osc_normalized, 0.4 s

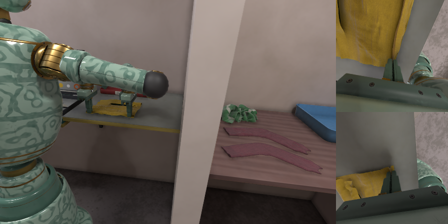R 360 -328 75, 0 0 -100, -97 -24 0, 2. L 307 -127 75, 0 0 -100, -97 -24 0, 2. Base. Camera -387 -776 499, 86 28 -42, 34 -94 7

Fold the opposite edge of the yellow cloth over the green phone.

[0.221, 0.049, 0.336, 0.000, 0.000, 0.000, 0.91, 0.226, 0.053, 0.346, 0.000, 0.000, 0.000, 0.92, 0.000, 0.000, 0.000]
